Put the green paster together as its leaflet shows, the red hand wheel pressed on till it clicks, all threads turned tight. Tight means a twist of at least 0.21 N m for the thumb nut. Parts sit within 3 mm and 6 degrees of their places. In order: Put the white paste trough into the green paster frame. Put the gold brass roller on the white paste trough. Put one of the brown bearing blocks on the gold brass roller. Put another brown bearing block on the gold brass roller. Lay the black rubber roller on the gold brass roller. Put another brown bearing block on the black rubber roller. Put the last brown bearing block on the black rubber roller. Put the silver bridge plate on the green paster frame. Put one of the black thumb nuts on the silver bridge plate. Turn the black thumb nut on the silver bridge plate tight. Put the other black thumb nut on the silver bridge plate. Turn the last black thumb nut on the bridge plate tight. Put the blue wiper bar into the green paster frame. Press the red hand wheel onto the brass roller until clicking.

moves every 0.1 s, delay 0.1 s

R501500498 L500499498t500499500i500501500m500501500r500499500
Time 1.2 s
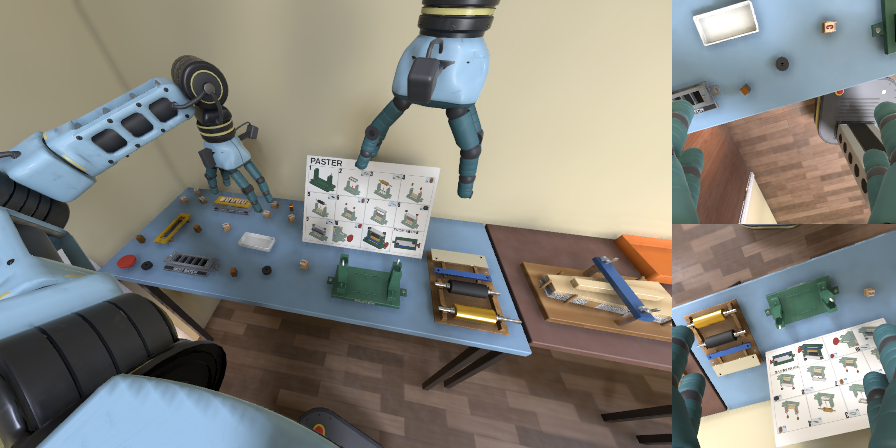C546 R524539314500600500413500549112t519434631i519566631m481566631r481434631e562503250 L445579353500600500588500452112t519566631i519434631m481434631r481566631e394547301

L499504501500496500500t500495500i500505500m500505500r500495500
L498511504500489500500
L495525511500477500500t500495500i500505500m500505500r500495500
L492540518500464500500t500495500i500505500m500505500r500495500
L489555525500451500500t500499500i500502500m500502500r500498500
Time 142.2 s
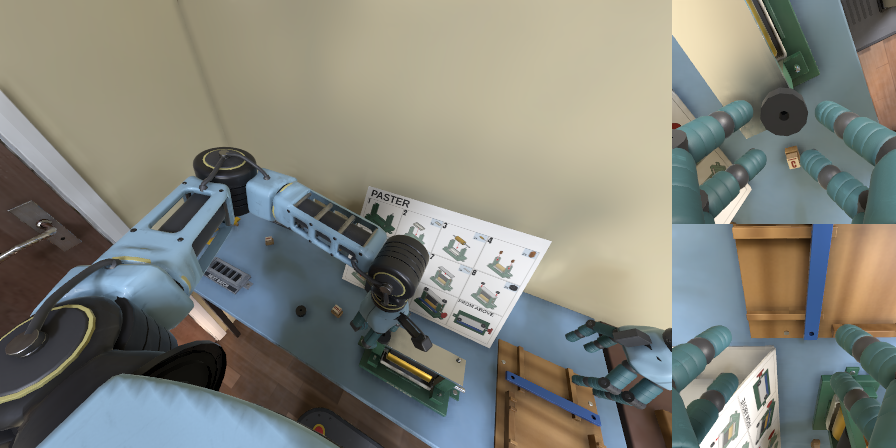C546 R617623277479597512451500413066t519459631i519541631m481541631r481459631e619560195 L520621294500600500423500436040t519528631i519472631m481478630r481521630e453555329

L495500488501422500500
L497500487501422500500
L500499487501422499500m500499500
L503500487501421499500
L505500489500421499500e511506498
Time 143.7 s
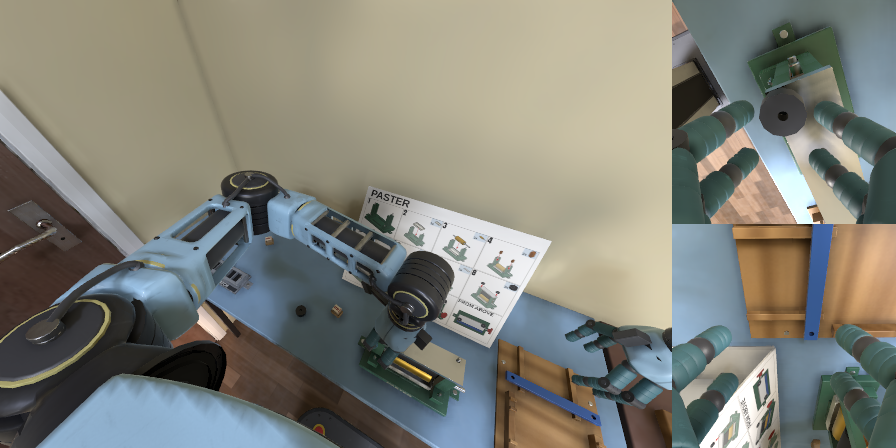C546 R617623277479597512451500413066t519459631i519541631m481541631r481459631e619560195 L526621287499600500571500570038t519527631i519473631m481474631r481526631e461565327

L502499511500422499500
L499500512500422500500e494506500
L496500512500422500500
L494500511500425500500
L494499507501445500500
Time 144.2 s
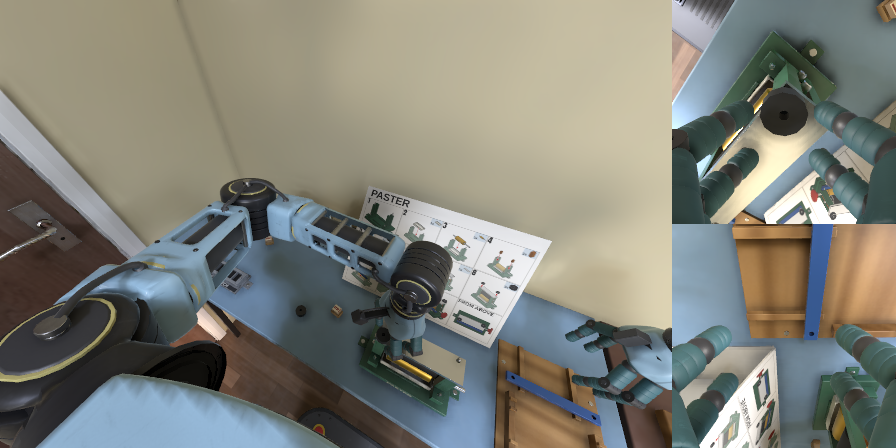C546 R617623277479597512451500413066t519459631i519541631m481541631r481459631e619560195 L527621292500600500472500596038t519527631i519473631m481474631r481526631e459568327

hold
hold
L499500500500496500500
hold
hold
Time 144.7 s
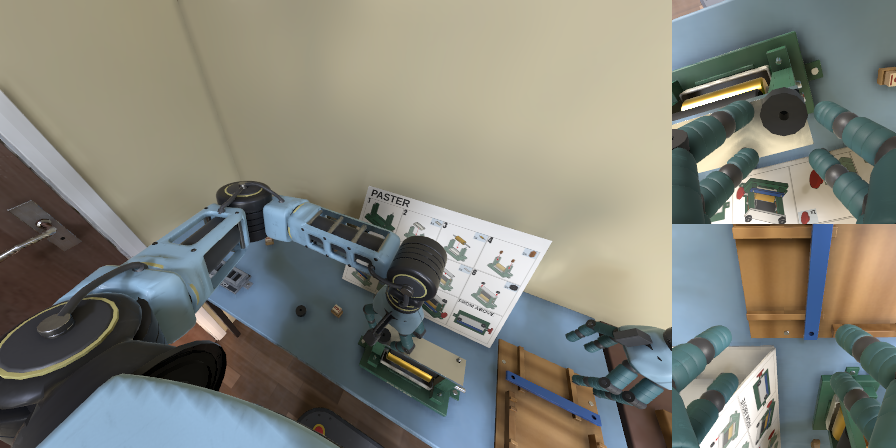C546 R617623277479597512451500413066t519459631i519541631m481541631r481459631e619560195 L526621294499600501431499572038t519527631i519473631m481474631r481526631e458569327

hold
L498500499500505499500t500494500i500506500m500505500r500495500
L499500497500513499500
L501500495500533499500t500494500i500506500
L502500492500554500500t500494500i500506500m500504500r500495500
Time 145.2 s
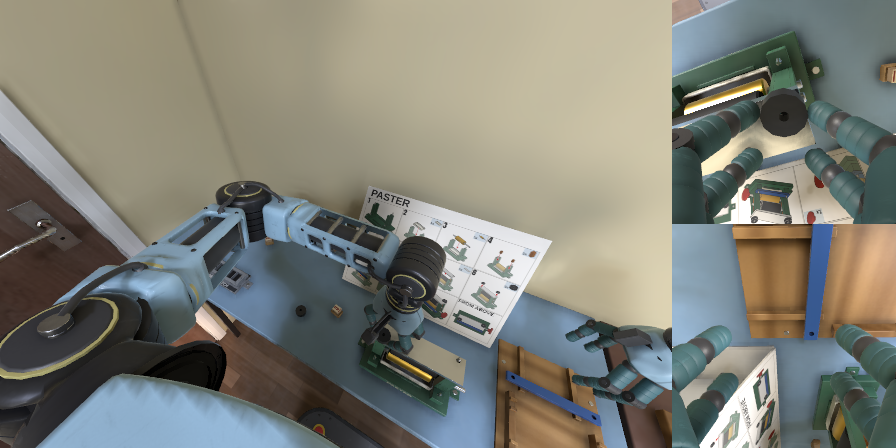C546 R617623277479597512451500413066t519459631i519541631m481541631r481459631e619560195 L526621293500600500436500577028t519522631i519477631m481478631r481522631e457569327

L502500489500569500500i500505500m500504500r500496500
L501500487500576500500t500500499i500501499m500504500r500496500
L498500486500579500500t500494498i500510497m500506498r500494498
L496500487500580500500t500487495i500518493m500514494r500486494
L493499488500580500500t500482493i500524490m500519491r500480491
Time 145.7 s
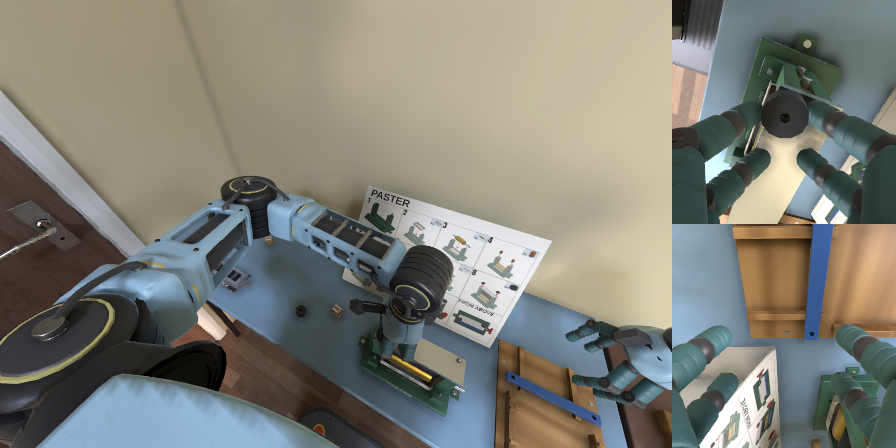C546 R617623277479597512451500413066t519459631i519541631m481541631r481459631e619560195 L527621289500600500526499597024t519520631i519480631m481484630r481516630e460567327

L491499489500580500500r500484493
L489499491500580500500m500508497r500492497
L487499493500580500500t499484494r500494497e494487503
L486499496500580500500
L486499499500579500500
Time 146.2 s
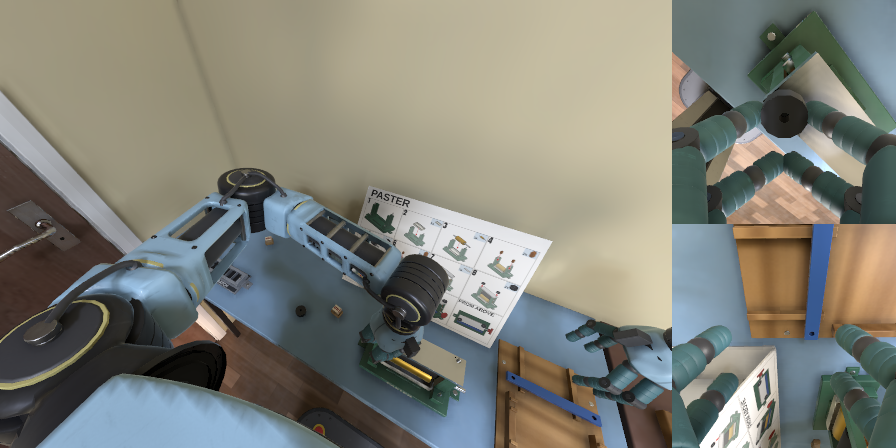C546 R617623277479597512451500413066t519459631i519541631m481541631r481459631e619560194 L523622286501600500598499521022t519519631i519481631m481494626r481506626e460564327

L486499501500579501500
L486499504500580500500
L488499506500580500500
L489499509500580500500
L492499510500580500500
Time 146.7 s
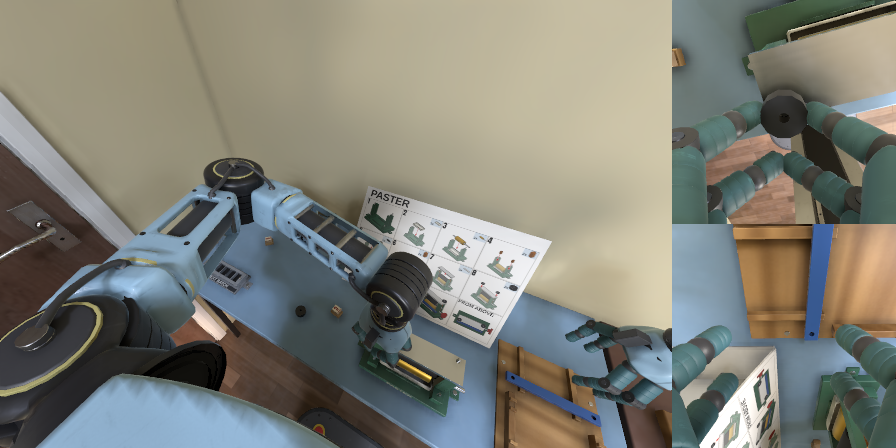C546 R617623277479597512451500413066t519459631i519541631m481541631r481459631e619560194 L519622287501600500563500423022t518519631i519481631m481494626r481506626e455559329

L494499511500580500500
L497499512500580500500
L500499512500580500500
L502499511500580500500e501491500
L505499510501580500500e504492500
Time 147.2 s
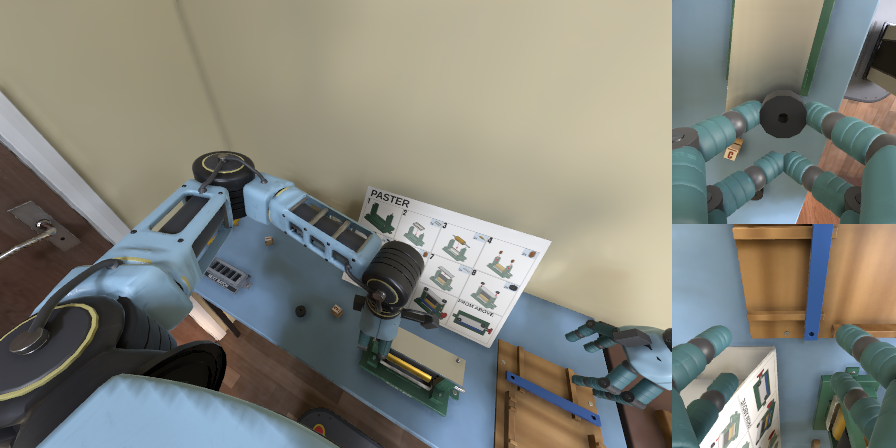C546 R617623277479597512451500413066t519459631i519541631m481541631r481459631e619560195 L518622292500600500460500408022t518518631i519480631m481494626r481506626e452557329

L507499509501580500500e506492500
L509499506500580500500e508493500
L510499504500580500500
L510499502500576500500
L507499500500556500500
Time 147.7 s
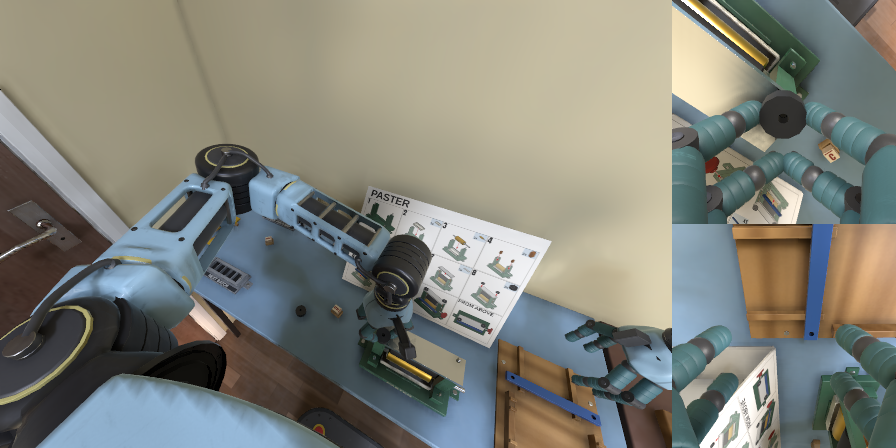C546 R617623277479597512451500413066t519459631i519541631m481541631r481459631e619560195 L522622295500600500400500494022t518518631i519480631m481494626r481506626e454554329

L504499500500532500500
hold
hold
hold
hold
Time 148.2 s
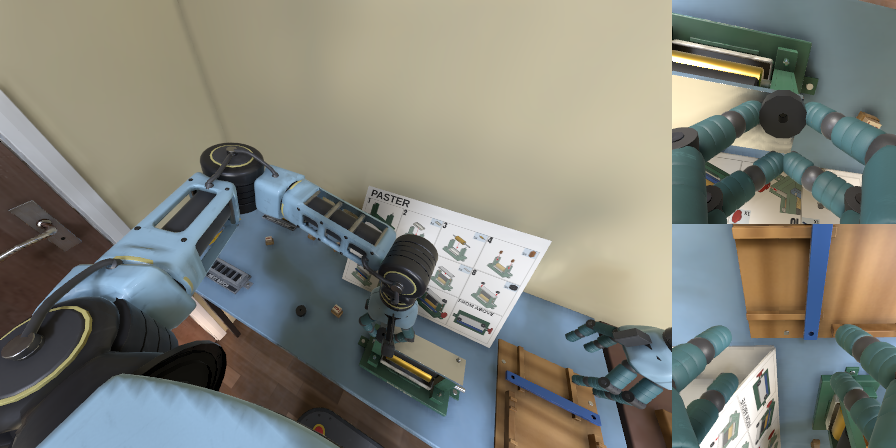C546 R617623277479597512451500413066t519459631i519541631m481541631r481459631e619560195 L524622295500600500405500532022t518518631i519480631m481494626r481506626e457553329

hold
L497499501500488500500t500492498i500512496m500504499r500497499
L495498502500475500500t500499500i500499500m500499500r500499500
L492498502500455500500t500502500i500498500m500498500r500502500
L489499500500439500500t500504500i500496500m500496500r500504500
L487499497500428500500t500507500i500493500m500489502r500512502
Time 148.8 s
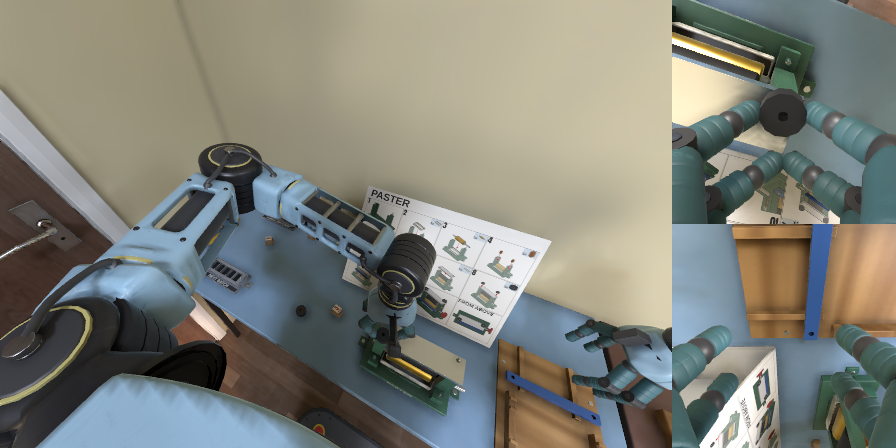C546 R617623277479597512451500413066t519459631i519541631m481541631r481459631e619560195 L523621295500600500401500511026t518520631i519478631m481492627r481507627e455554329

L487500494500424500500t500508500i500493500m500486503r500514503
L489499492501423500500t500504500i500497500m500487504r500514504
L491499491501422500500i500500499m500490503r500510503e498502500
L493500489500422500500t500499500i500502500
L494500488500422500500r500504501
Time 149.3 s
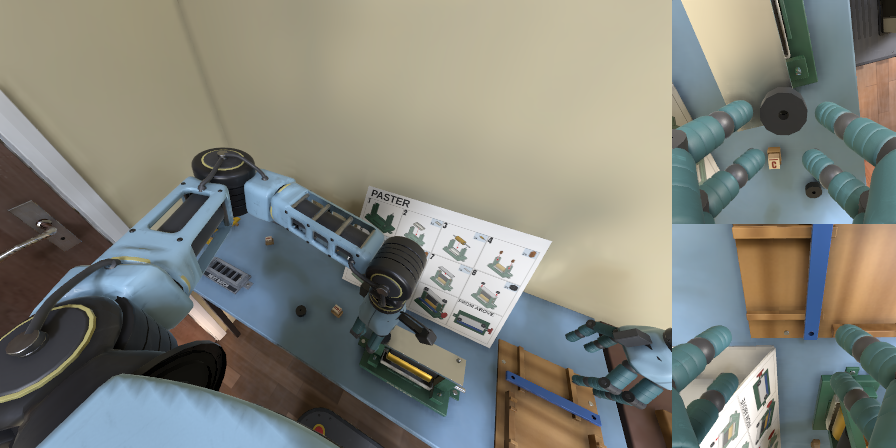C546 R617623277479597512451500413066t519459631i519541631m481541631r481459631e619560195 L519621293500600500438500421039t518528631i519472631m481478631r481522630e453555329

L497500487500422499500m500498500
L500500487500421499500
L503500488500421499500r500501500
L505500489500422500500
L507499490500422500500
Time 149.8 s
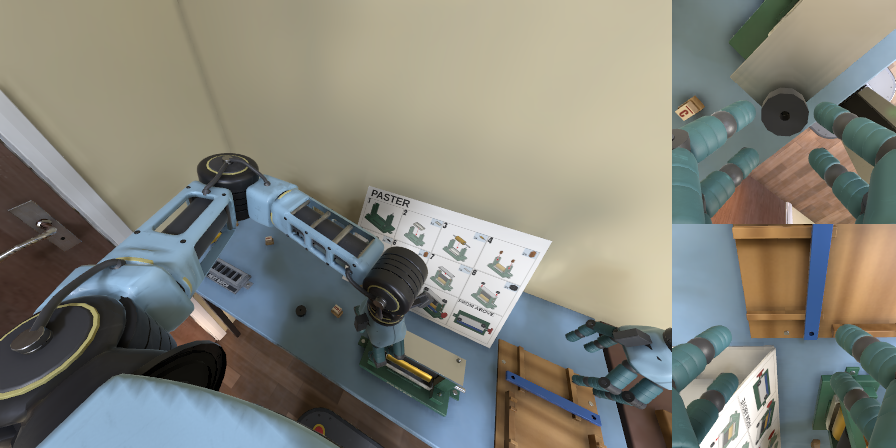C546 R617623277479597512451500413066t519459631i519541631m481541631r481459631e619560195 L518621289500600500540500408037t518527631i519474631m481474631r481526631e454558329

L509499492500422500500
L510499495500422500500e512505498
L511500498500422500500e511505498
L511500500500422500500e509507498
L511500502500421499500
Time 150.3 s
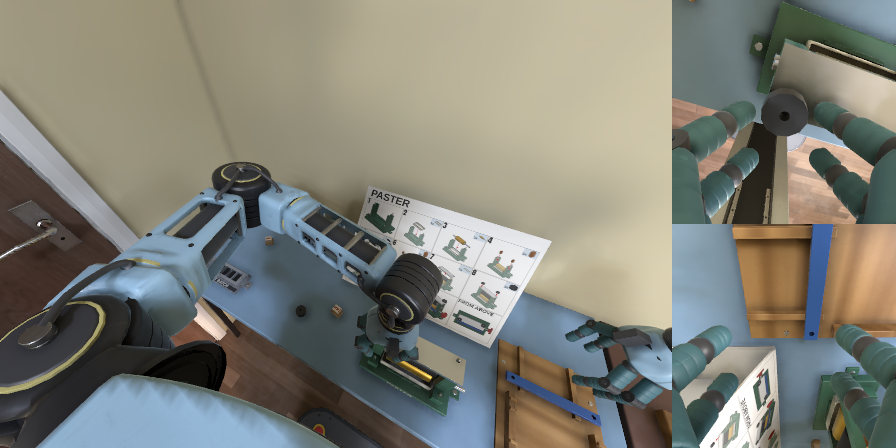C546 R617623277479597512451500413066t519459631i519541631m481541631r481459631e619560195 L522621286500600500600500491037t518527631i519474631m481474631r481526631e459561328

L510500505501422499500
L508500507501422500500
L506500509500422500500
L504499511500422500500
L501500512500422500500
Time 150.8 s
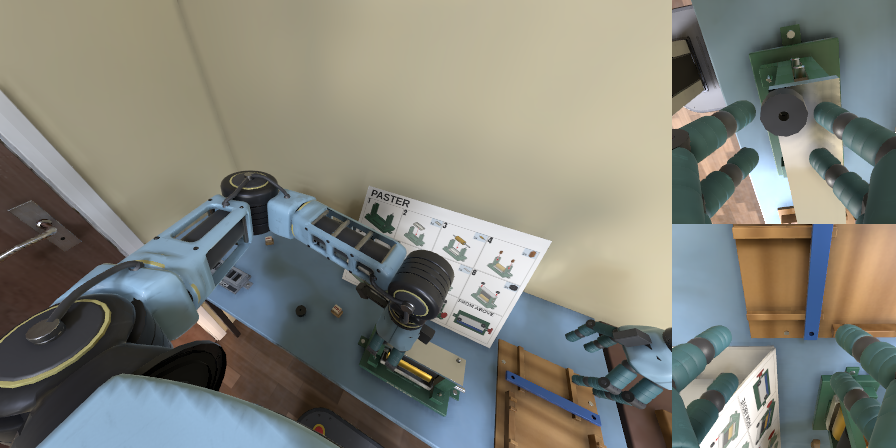C546 R617623277479597512451500413066t519459631i519541631m481541631r481459631e619560195 L526621288500600500555500584037t518527631i519474631m481474631r481526631e461565327

L499499512500422500500
L496500512500421500500
L494500510501425500500
L494500507501446500500
L496499503501469500500
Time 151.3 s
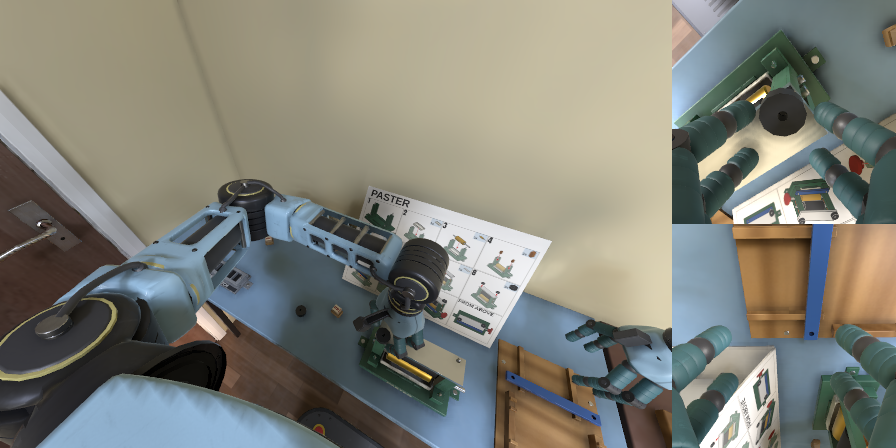C546 R617623277479597512451500413066t519459631i519541631m481541631r481459631e619560195 L526621293500600500453500588037t518527631i519474631m481474631r481526631e458569327

hold
L499500500
L499500500
hold
L499500499499503499500t500490500i500506500m500505500r500494500
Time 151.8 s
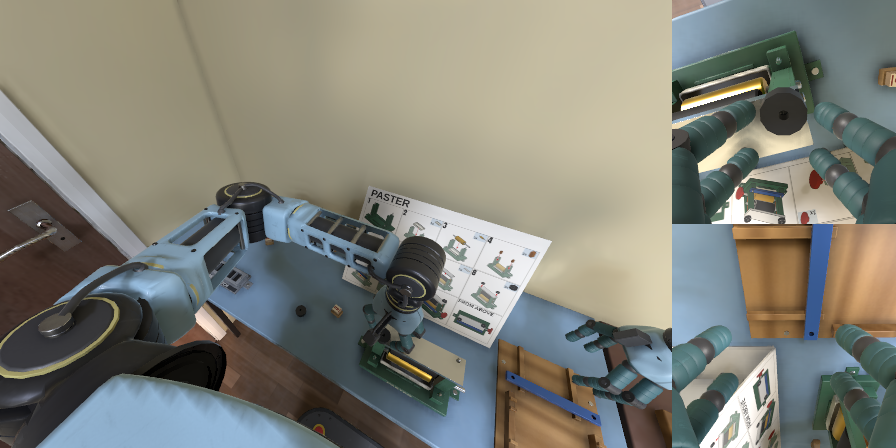C546 R617623277479597512451500413066t519459631i519541631m481541631r481459631e619560195 L526621294500600501431499572037t518527631i519474631m481474631r481526631e457570327

L499500498499507499500e499496501
L501501496499522499500t500495500m500505500
L502500493500544500500i500506500m500505500r500494500
L503500490500562500500i500501500m500505500
L502500488500573499500t500495498i500506498m500504498r500495498
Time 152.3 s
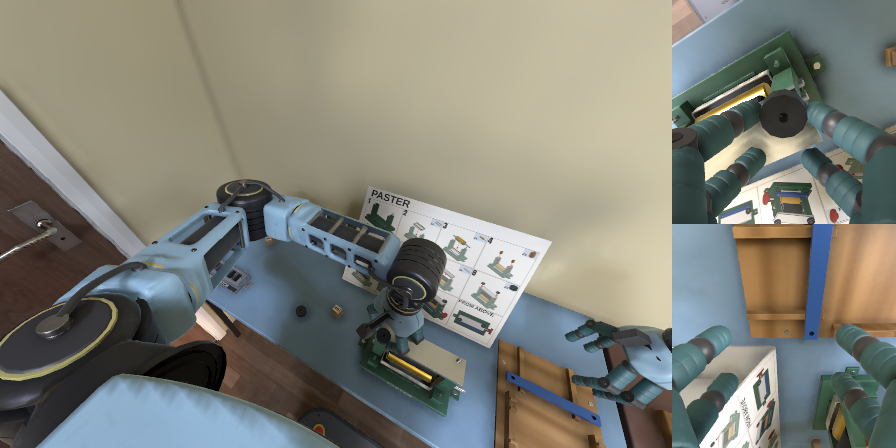C546 R617623277479597512451500413066t519459631i519541631m481541631r481459631e619560195 L527622292500600500454500589026t518521632i519479632m481480631r481519631e458569327

L500500487500578499500t500489496i500514495m500511496r500488495
L497499487500579499500t500483494i500522491m500518492r500481492
L494499487500580500500t500483494i500523490m500517492r500483492
L492499488500580500500t500483494i500523490m500512495r500489495
L490499490500580500500
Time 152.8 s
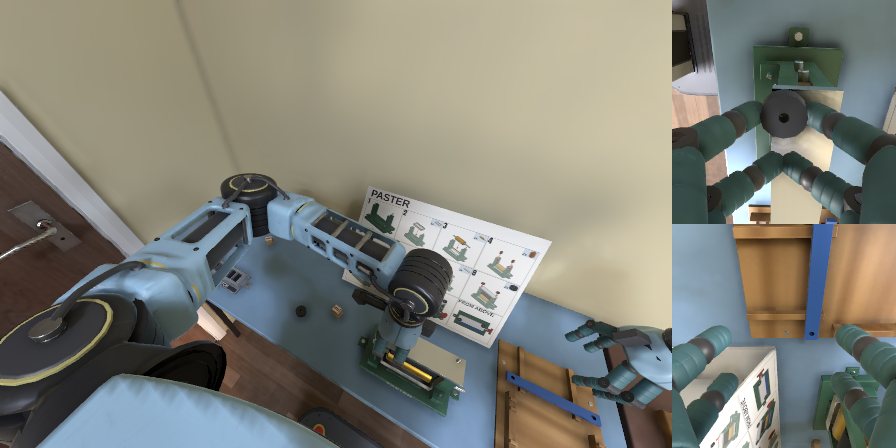C546 R617623277479597512451500413066t519459631i519541631m481541631r481459631e619560195 L526622288500600500556500583023t518519631i519481631m481493626r481505626e460566327

L487499492500580499500m500508497
L486499495500580499500t500484494
L485499498500580499500e490488503
L486499500500579500500
L486499503500579500500
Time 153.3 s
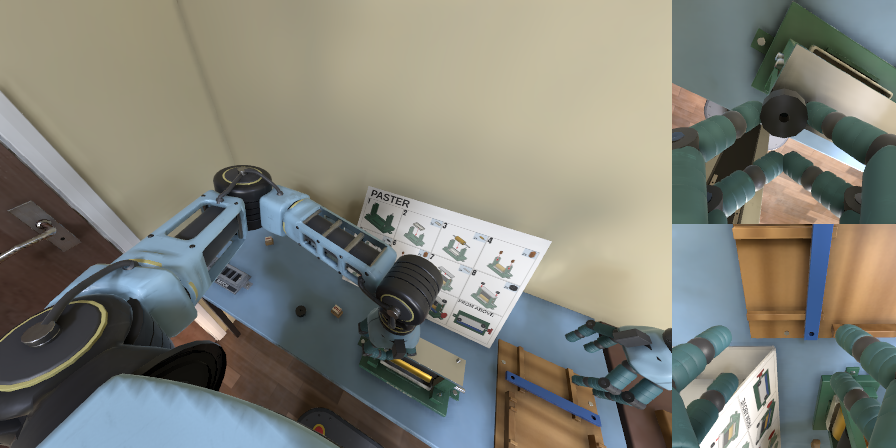C546 R617623277479597512451500413066t519459631i519541631m481541631r481459631e619560195 L522622286501600499600499499022t518519631i519481631m481494627r481505626e458562328

L487499506501580500500
L489499508501580499500
L491499510500580499500
L493499511500580500500
L496499512500580500500
